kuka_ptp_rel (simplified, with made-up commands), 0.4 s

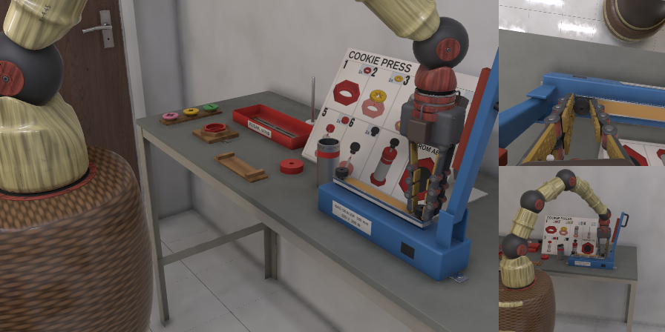R joints 30 31 27 74 0 48 136, 607 -336 927, 0 0 -100, -24 97 0, 25. Torso joints 252. Base. Camera -62 -942 1385, 43 81 -40, 87 -49 -3

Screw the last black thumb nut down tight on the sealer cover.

PTP_REL {A1 0.14, A2 -0.18, A3 0.17, A4 0.13, A5 0.27, A6 -0.49, A7 22.63}
GRIP(39.7)
